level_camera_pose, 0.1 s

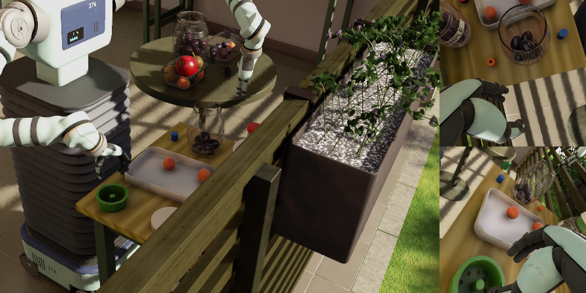R -230 833 1024, -4 100 -2, 77 4 64, 46, tips 13 10 105, 18 69 105, 4 69 105. L 122 719 1412, -6 68 73, -2 -73 68, 50, tips 13 -38 102, 19 -101 98, 3 -99 104. Base. Camera 939, 4 58 82, 100 -8 0
R443708506496600498577504564046t500500500i500500500m500500500 L531680603494568573498427568050t500500500i500500500m500500500 B500500500

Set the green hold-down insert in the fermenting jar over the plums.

R441714504499600499575501566046 Lt501499500
